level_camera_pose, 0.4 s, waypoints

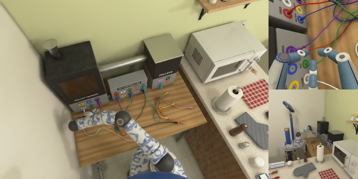R -302 1197 474, 33 72 61, -36 70 -62, 24, tips 0 -20 147, 18 10 147, -18 10 146. Base. Camera 1335, -1 87 49, 100 1 0
R424799369533572561464570438024t500500500i500500500m500500500 B500500500

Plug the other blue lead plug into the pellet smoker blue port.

R438798363554576537438565457025
